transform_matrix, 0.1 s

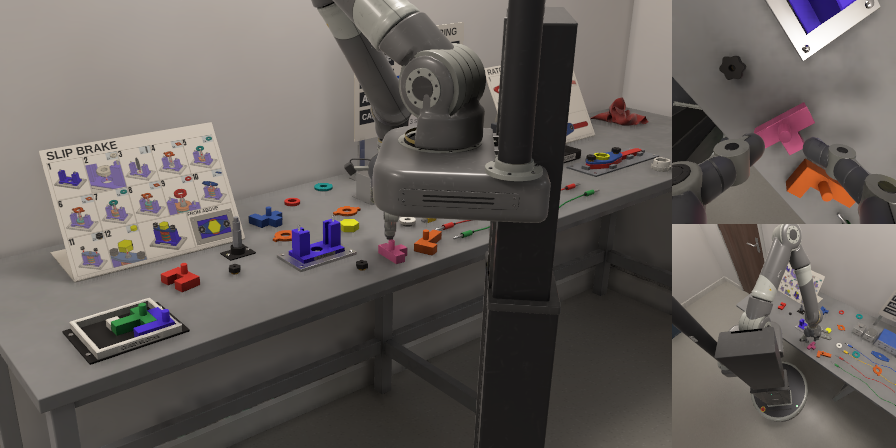R 173 -312 887, 1 -5 -100, 14 -99 5, 34, tips 0 -30 176, 30 125 157, 0 28 178, -30 125 157. Base. Camera 34 1389 1582, 14 -92 -38, -99 -15 -1
matrix: 0.991 0.136 0.010 0.173 0.136 -0.990 -0.046 -0.312 0.004 0.046 -0.999 0.887; gripper: 0.034; thumb: 0.000 -0.030 0.176; index: 0.030 0.125 0.157; middle: 0.000 0.028 0.178; ring: -0.030 0.125 0.157
base: 0.000 0.000 0.000

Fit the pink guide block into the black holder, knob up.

matrix: 0.991 0.135 0.008 0.166 0.136 -0.989 -0.051 -0.315 0.001 0.051 -0.999 0.882; thumb: 0.000 -0.029 0.176
